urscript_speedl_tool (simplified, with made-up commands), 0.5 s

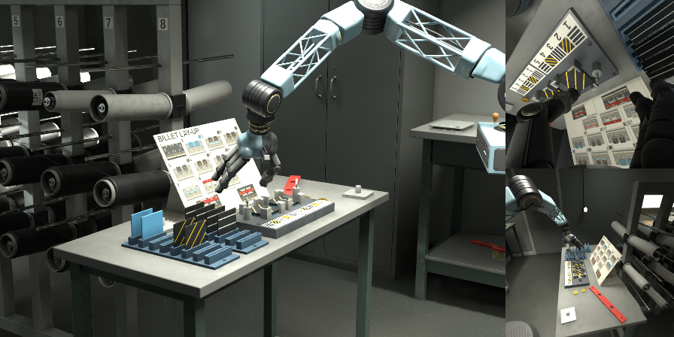R 2 510 2073, -8 93 37, -98 0 -22, 92, tips 0 -31 175, 30 107 170, 0 84 178, -30 107 170. Base. Camera 1509, 0 22 98, 100 0 0

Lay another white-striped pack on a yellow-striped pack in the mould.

speedl(in_tool([0.135, 0.131, -0.022, -0.67, -0.63, -1.08]), a=5)
rq_move(100)
set_thumb([0.000, 0.000, 0.000])
set_index([0.000, 0.000, 0.000])
set_middle([0.000, 0.000, 0.000])
set_ring([0.000, 0.000, 0.000])
set_base([0.000, 0.000, 0.000])
